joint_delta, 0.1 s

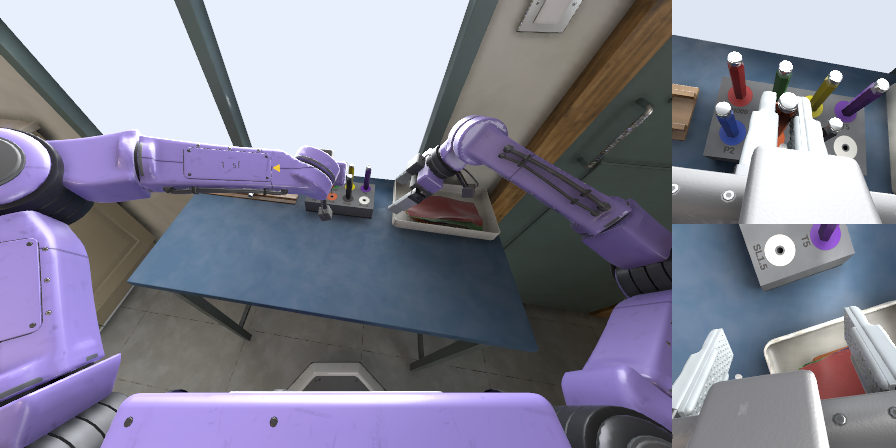R joints 89 57 102 104 -55 -86 -1, 545 -163 109, 23 44 -87, 94 -32 9, 93. L joints 120 25 67 108 -104 -71 108, 592 12 146, 80 -14 -59, -17 -99 0, 14. Torso joints 609. Base. Head 0 52. Camera 125 0 518, 62 0 -79, 0 -100 0

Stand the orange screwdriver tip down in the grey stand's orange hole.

L496499496501492502505486 B500500500 E499501
